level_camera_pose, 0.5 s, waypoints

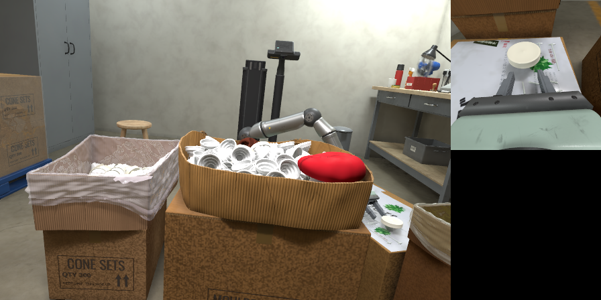R 728 569 1197, 31 45 -84, -94 0 -35, 49. Base. Camera 935, 2 26 97, 100 -7 0
R682642549531545416406500465049 B500500500

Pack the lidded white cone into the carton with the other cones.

R685647544531543415406500465049
